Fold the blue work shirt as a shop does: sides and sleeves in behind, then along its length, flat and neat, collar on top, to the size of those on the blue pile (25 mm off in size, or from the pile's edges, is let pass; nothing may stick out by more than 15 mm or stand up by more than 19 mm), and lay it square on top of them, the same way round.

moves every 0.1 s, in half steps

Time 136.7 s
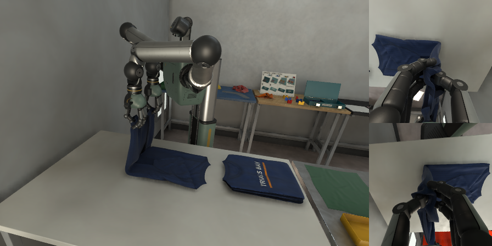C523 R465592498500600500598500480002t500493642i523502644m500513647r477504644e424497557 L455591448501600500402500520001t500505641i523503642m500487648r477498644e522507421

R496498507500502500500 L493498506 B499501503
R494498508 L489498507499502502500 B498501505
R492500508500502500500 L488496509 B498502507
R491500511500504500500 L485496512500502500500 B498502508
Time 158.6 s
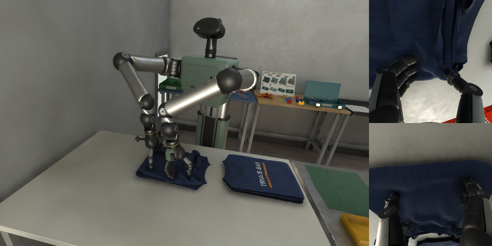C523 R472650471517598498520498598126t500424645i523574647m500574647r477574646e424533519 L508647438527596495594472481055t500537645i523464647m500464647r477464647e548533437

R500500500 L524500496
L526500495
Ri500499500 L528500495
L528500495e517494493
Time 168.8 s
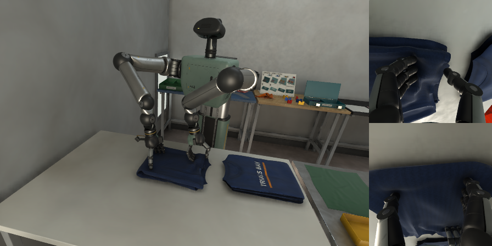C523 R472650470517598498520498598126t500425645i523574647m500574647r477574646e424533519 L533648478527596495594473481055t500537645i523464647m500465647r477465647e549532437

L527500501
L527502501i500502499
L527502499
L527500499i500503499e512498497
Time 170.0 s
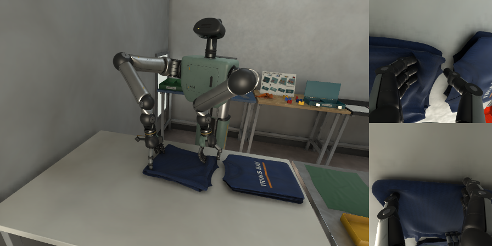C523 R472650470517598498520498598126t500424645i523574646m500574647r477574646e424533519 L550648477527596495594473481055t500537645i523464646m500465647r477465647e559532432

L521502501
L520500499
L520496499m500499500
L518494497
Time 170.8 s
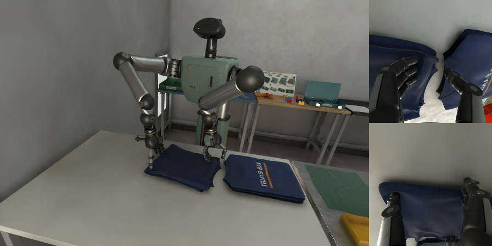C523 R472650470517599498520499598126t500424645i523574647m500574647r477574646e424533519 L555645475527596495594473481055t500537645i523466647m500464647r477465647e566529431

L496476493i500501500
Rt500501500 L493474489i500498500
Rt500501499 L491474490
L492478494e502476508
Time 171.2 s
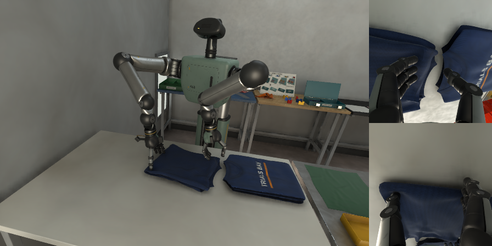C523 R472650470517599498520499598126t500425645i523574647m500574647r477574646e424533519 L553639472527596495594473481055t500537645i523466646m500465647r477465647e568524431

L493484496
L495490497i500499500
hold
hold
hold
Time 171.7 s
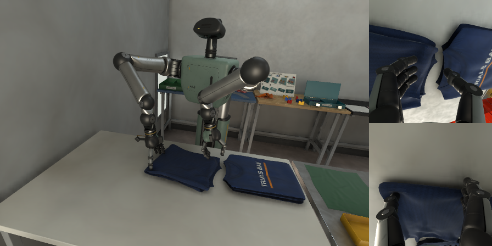C523 R472650470517599498520498598126t500424644i523574647m500574647r477574646e424533519 L553638472527596495594473481055t500537645i523465646m500465647r477465647e569521432

R501496502t500505500i500496499m500497499r500496500 L498498501498506501500t500498500i500501500m500501500r500501500
R501492502t500508501i500493500m500493500r500492501 L495498497499512502500t500495500i500503500m500503500r500503500
R501488502t500511501i500491500m500491500r500490500 L490496494501520504500t500499500i500501500m500501500r500501500
R501482504t500511500i500490500m500490500r500490500 L487494491502524506500
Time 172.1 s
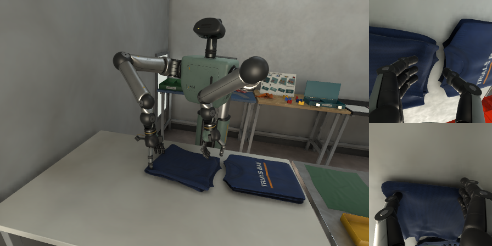C523 R472649470517599498520498598118t500431645i523567647m500567647r477566647e424532519 L551637471525597493593474473051t500534645i523466647m500466647r477466647e568521432

R501478504t500509500i500490500m500490500r500490500 L482494486502530506500
R501476504t500507500i500489500m500490500r500490500 L479494483502534506500
R501476504502504499500t500506500i500489500m500490500r500489500 L476492482504534505500
R502480506502508501500t500506500i500489500m500490500r500489500 L474492480504534507500
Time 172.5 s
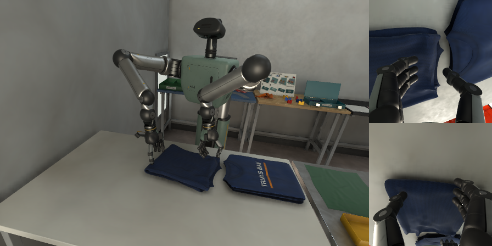C523 R472644471517598498521498598095t500441646i523554647m500554647r477554647e424529521 L546636467519598490584479451052t500535645i523466646m500466647r477466647e570519432

R502486508503518503500t500507500i500489500m500490500r500489500 L474494482504534507500
R503488512504526505500t500508500i500489500m500490500r500489500 L475494484504534505500e516490498
R504488515504530505500t500508500i500489500m500489500r500489500 L473494485504536505500
R505488517504532505500t500509500i500490500m500489500r500490500 L473494485504536505500e525506491
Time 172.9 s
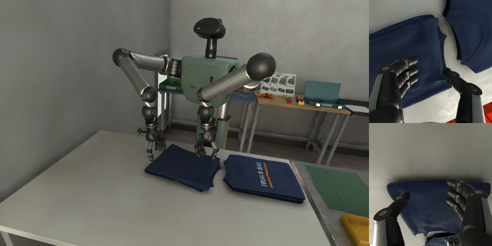C523 R473641473514599498538496592076t500449646i523540647m500542647r477540647e423528522 L540635463511599489569484429052t500535645i523466646m500466647r477466647e574517432

R506490521504532505500t500510500i500495500m500495500r500495500 L474494487505534505500e530522488
R508490523504530505500t500510500i500497500m500495500r500497500 L474496487505534505500
R507490525504530505500t500509499 L472498489505536505500
R507490527504530505500t500499499m500498499r500498499e504490499 L471498491505536505500
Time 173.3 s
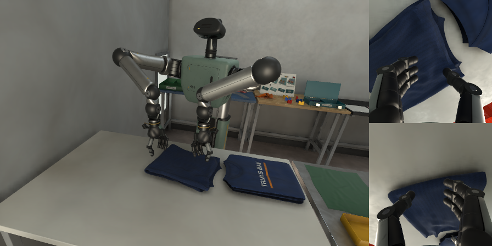C523 R474639477510599498559496581058t500459646i523535647m500535647r477535647e422528523 L534635460505599491548490413052t500535645i523466646m500466647r477466647e578520430

R506492529505530505500t500509499i500493499m500493499r500493499e505492496 L471498493505534503500
R507494527506530507500t500501500i500499500m500500499r500499500 L472498495505534503500
R507496527504532505500t500505500m500501500r500501500 L471498493504536501500
R507496527504532505500 L471498493502534501500
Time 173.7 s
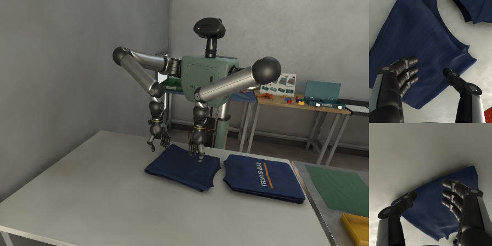C523 R476638483506600500577496564052t500462645i523533647m500533646r477532647e423527522 L527634458502600494523494403052t500535645i523466646m500466647r477466647e578520430

R507496525504530505500 L468498496502534501500
R508498523504530505500 L468498496502534499500
R508498521502530501500 L470498496502534499500
R508498521502530499500 L468500496502536501500e479496506
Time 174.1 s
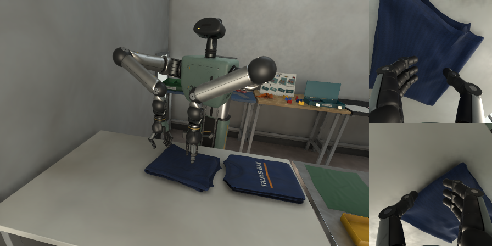C523 R477638488504600501590496544052t500464645i523534647m500534646r477534646e423528522 L520634457501600496497496400052t500535645i523466646m500466647r477466647e574520431

R507500519502530499500 L466500499502534501500
R509500518499530498500 L466498499502534499500
R511500518499530498500 L466498499502534499500
R511500518499530498500 L466498499502534499500
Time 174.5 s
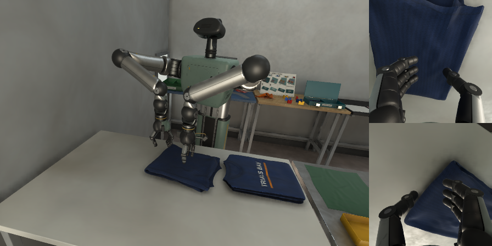C523 R479638492505600500597495523051t500464645i523534647m500534646r477534646e421529524 L513635456500600498471498404052t500535645i523466646m500466647r477466647e568519432

R514502519499530498500e499504502 L466500499502536499500
R513502517499530498500 L466500499502536499500
R515502517501530498500 L468498498502534499500
R515502517501532498500 L466498499502534499500
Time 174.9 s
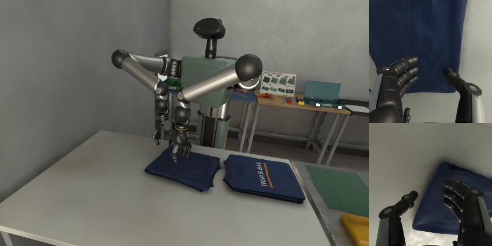C523 R482639495507600499600493499051t500464645i523534647m500534646r477534646e421531524 L505635455500600500446500416052t500535645i523466646m500466647r477466647e562519435

R515502517500530500500 L466500499502534499500e466496513
R517504516500530500500 L467500501502534499500e463494516
R516504514499530498500 L466500499501534498500
R516504514499528498500 L467500501501534498500
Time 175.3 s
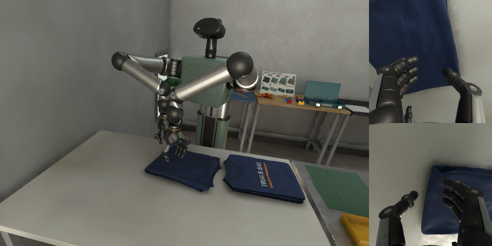C523 R485640498507600498597492476051t500464645i523534647m500534646r477534646e421533523 L497635455502600501426502433052t500535645i523466646m500466647r477466647e554518438

R514504513499524498500 L469500500502534499500
R513504509499520498500 L469500500502534499500
R508502508500512500500 L469500500501534498500
R505502505500508500500 L471500500499532498500
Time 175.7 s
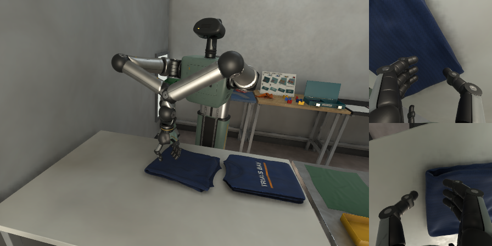C523 R488641500508600497592491462051t500464645i523534647m500534646r477534646e421535523 L490636455504600502411505454052t500535645i523466646m500466647r477466647e547518442

L482498501500520500500
hold
R502498501
hold
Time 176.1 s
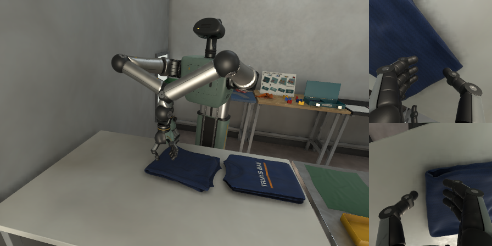C523 R488641500508600497591491460051t500464645i523534647m500534646r477534646e421535523 L487636455505600502407505462052t500535645i523466646m500466647r477466647e545518443

L500500500498502501500
L488500501500514500500
L475500501500528500500
L469502500499534498500
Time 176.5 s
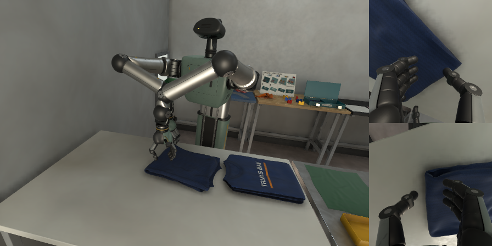C523 R488641500508600497591491460051t500464645i523534647m500534646r477534646e421535523 L484636455505600501404505473052t500535645i523466646m500466647r477466647e542518445

L469504502499534498500
L469506502499536498500
L471506502499534498500
L471508500500534500500e471522516
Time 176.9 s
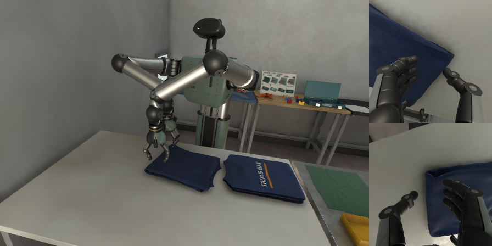C523 R488641500508600497591491460051t500464645i523534647m500534646r477534646e421535523 L477637455507600500400507499052t500535645i523466646m500466647r477466647e534519451

L471510500500534500500e474530511
L471510502499534498500e476532511
L472510504499534498500e475532513
L478510502500530500500e477530513
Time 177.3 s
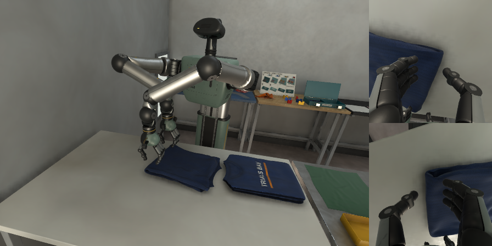C523 R488641500508600497591491460051t500464645i523534647m500534646r477534646e421535523 L470640455508600498403508525052t500535645i523466646m500466647r477466647e529525454

L482506501500524500500e484526509
L490504501498518501500e489522505
L494502502498512501500e491516505
L499500502500506500500
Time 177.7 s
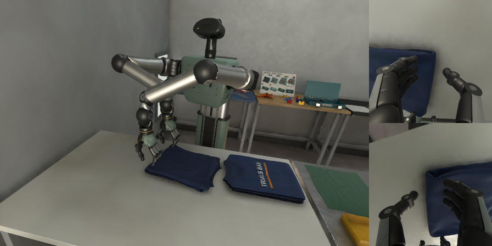C523 R488641500508600497591491460051t500464645i523534647m500534646r477534646e421535523 L467641455508600496408509539052t500535645i523466646m500466647r477466647e526529455

L502498501500502500500
hold
hold
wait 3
L504498501
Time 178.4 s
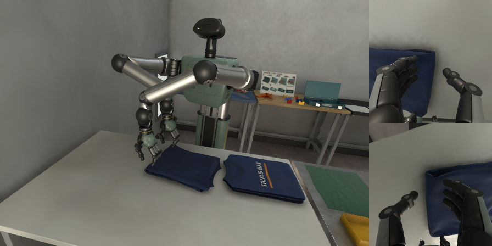C523 R488641500508600497591491460051t500464645i523534647m500534646r477534646e421535523 L467641455508600496409509540052t500535645i523466646m500466647r477466647e526529455

hold
hold
hold
R502502501 L502502501
R502506501 L502506501e499518496
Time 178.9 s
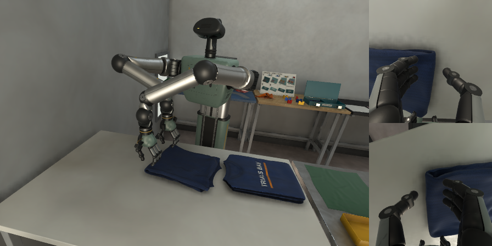C523 R488641500508600497591491460051t500464645i523534647m500534646r477534646e421536523 L467642455508600496409509540052t500535645i523466646m500466647r477466647e526529455

R502510501 L502512501e500526494
R504516501 L504516501e497528497
R504520501 L505520503
R504520499 L505522503
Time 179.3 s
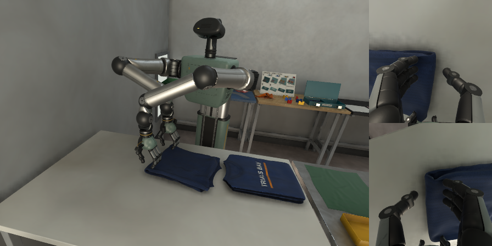C523 R488645500508600497591491460051t500464645i523534647m500534646r477534646e421538522 L467646455508600496409509540052t500535645i523466646m500466647r477466647e526534454

R502522501 L505524505
R502522501 L503522503e498528499
R502520501 L503520503e499530496
R504518501 L504520501e499530498
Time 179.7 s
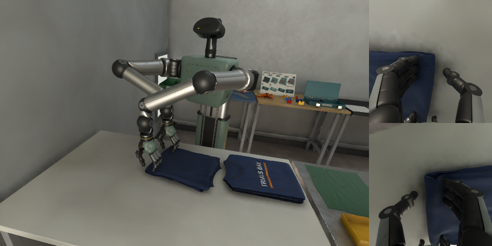C523 R488650500508600497591491460051t500464645i523534647m500534646r477534646e422542521 L468651456508600496409509540052t500535645i523466646m500466647r477466647e526539453

R504514499 L504514501
R502508501 L505508503
hold
R502502501 L502504501
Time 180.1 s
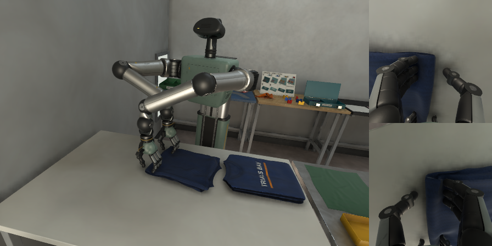C523 R488652500508600497591491460051t500464645i523534647m500534646r477533646e422544521 L468652456508600496409509540052t500535645i523466646m500466647r477466646e526541453

hold
Rr500501501
R502500501500500500500t500502500i500498500m500499501r500499501 Lt500498500i500501500m500502500r500502500
R504500501t500505500i500494500m500495500r500495500 L506502500500500500500t500495500i500505500m500505500r500505500
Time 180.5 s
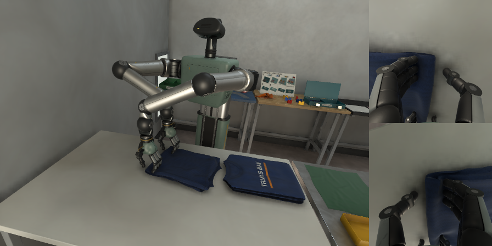C523 R488652500509600496591491460050t500465645i523533647m500533647r477533647e421544521 L468652456508600496409509540050t500535645i523466646m500467647r477467646e526541453

R506502498500500500500t500509500i500491500m500492500r500492500 Lt500491500i500508500m500509500r500508500
R506502498499500498500t500511500i500489500m500489500r500490500 L506502500500500500500t500489500i500511500m500511500r500511500
R506502500t500503500i500498500m500499500r500499500 L506502500t500498500i500500501m500501500r500501500
R504502501500500500500t500511497i500494499m500494499r500494499 L506504500499500498500t500493498i500504499m500504499r500504499
